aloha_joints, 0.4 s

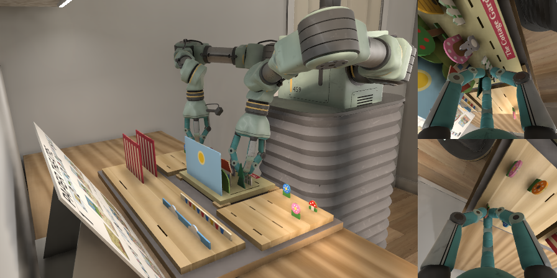R joints 101 60 -110 135 -122 94 -134, 354 -266 66, 0 0 -100, 100 0 0, 3, tips 0 -10 147, 8 6 145, -7 6 146. L joints 103 20 -111 132 -132 90 -92, 388 59 74, 25 0 -97, -97 -1 -25, 12, tips 0 15 147, 11 -7 146, -11 -8 147. Torso joints 357. Base. Camera 878 736 408, -47 -83 -28, -86 50 -4
[1.801, 0.350, -1.932, 2.308, -2.309, 1.567, -1.600, 0.08, 0.000, 0.015, 0.147, 0.011, -0.007, 0.146, -0.011, -0.008, 0.147, 1.768, 1.045, -1.928, 2.348, -2.125, 1.636, -2.342, 0.02, 0.000, -0.010, 0.147, 0.008, 0.006, 0.145, -0.007, 0.006, 0.146, 0.357, 0.000, 0.000, 0.000]

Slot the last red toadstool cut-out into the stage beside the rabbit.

[1.876, 0.548, -1.922, 2.397, -2.180, 1.544, -1.735, 0.10, 0.000, 0.016, 0.147, 0.013, -0.008, 0.146, -0.013, -0.008, 0.146, 1.830, 0.932, -1.845, 2.355, -2.041, 1.702, -2.261, 0.00, 0.000, -0.003, 0.144, 0.002, 0.002, 0.143, -0.002, 0.001, 0.142, 0.357, 0.000, 0.000, 0.000]
